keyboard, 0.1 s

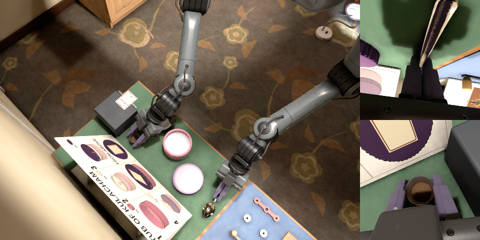R -150 1089 397, -61 71 -36, -51 0 86, 38. L 152 1089 190, -42 71 -57, 81 0 -59, 6. Base. Camera 1109, 2 92 40, 100 -2 0

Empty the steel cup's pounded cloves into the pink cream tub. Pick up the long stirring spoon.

R> r3 x10 L> r3 x6
